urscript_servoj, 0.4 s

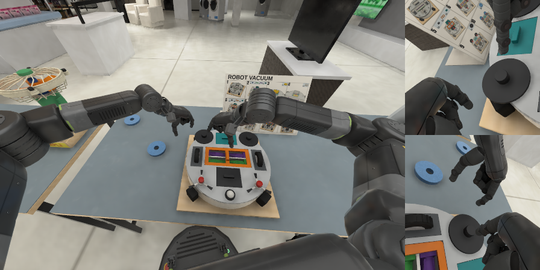R joints 76 58 -72 126 66 -68 34, 423 -157 972, -1 -1 -100, 82 57 -1, 71, tips 15 -12 123, 15 106 124, 6 43 74, -10 40 66, -21 39 59. L joints 93 23 -97 85 92 -47 0, 526 -23 941, -2 0 -100, -47 88 1, 45, tips 15 -6 125, 15 -89 126, 6 -43 72, -10 -40 62, -21 -39 56. Torso joints 292. Base. Head -11 46. Camera 92 -17 1381, 65 -14 -75, -20 -98 1
servoj([1.3308, 1.0147, -1.2490, 2.1951, 1.1547, -1.1809, 0.5862]) # right
rq_move(65) # right
set_thumb([0.015, -0.012, 0.123]) # right
set_index([0.015, 0.106, 0.124]) # right
set_middle([0.006, 0.043, 0.074]) # right
set_ring([-0.010, 0.040, 0.066]) # right
set_little([-0.021, 0.039, 0.059]) # right
servoj([1.6194, 0.3995, -1.6866, 1.4786, 1.6039, -0.8229, -0.0005]) # left
rq_move(135) # left
set_thumb([0.015, -0.006, 0.125]) # left
set_index([0.015, -0.089, 0.126]) # left
set_middle([0.006, -0.043, 0.072]) # left
set_ring([-0.010, -0.040, 0.062]) # left
set_little([-0.021, -0.039, 0.056]) # left
set_torso([0.292])
set_base([0.000, 0.000, 0.0000])
set_head([-0.2006, 0.8002])

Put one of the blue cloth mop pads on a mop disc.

servoj([1.3735, 0.6745, -1.3211, 2.0478, 1.1234, -1.1876, 0.5604]) # right
set_ring([-0.010, 0.041, 0.065]) # right
servoj([1.6244, 0.5917, -1.7336, 1.5073, 1.5210, -0.7837, 0.1303]) # left
rq_move(65) # left
set_thumb([0.015, 0.012, 0.123]) # left
set_index([0.015, -0.105, 0.124]) # left
set_middle([0.006, -0.044, 0.074]) # left
set_ring([-0.010, -0.040, 0.066]) # left
set_little([-0.021, -0.038, 0.059]) # left
set_base([0.000, 0.000, -0.0002])
